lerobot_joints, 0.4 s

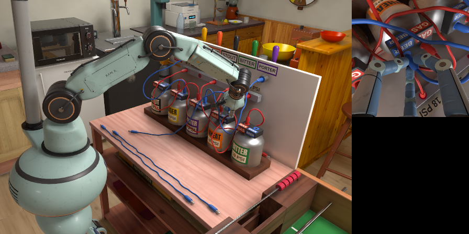R joints 27 50 68 47 57 -98, 660 -174 236, 40 45 -80, 57 56 60, 13, tips 0 -12 144, 15 6 146, -13 7 146. Torso joints 310. Base. Camera -305 -945 844, 57 67 -47, 78 -63 3
{"j1.pos": 26.8, "j2.pos": 49.6, "j3.pos": 67.6, "j4.pos": 46.9, "j5.pos": 57.2, "j6.pos": -97.6, "grip.pos": 9, "thumb_x.pos": 0.0, "thumb_y.pos": -11.7, "thumb_z.pos": 144.2, "index_x.pos": 15.3, "index_y.pos": 5.6, "index_z.pos": 146.0, "middle_x.pos": -13.2, "middle_y.pos": 6.7, "middle_z.pos": 145.6, "t1.pos": 310.4, "forward.pos": 0.0, "left.pos": 0.0, "turn_left.pos": 0.0}

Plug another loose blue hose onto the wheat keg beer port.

{"j1.pos": 26.1, "j2.pos": 49.6, "j3.pos": 66.6, "j4.pos": 44.0, "j5.pos": 57.2, "j6.pos": -94.8, "grip.pos": 23, "thumb_x.pos": 0.0, "thumb_y.pos": -25.1, "thumb_z.pos": 147.7, "index_x.pos": 20.3, "index_y.pos": 12.6, "index_z.pos": 147.0, "middle_x.pos": -21.8, "middle_y.pos": 13.5, "middle_z.pos": 147.4, "t1.pos": 310.5, "forward.pos": 0.0, "left.pos": 0.0, "turn_left.pos": 0.0}
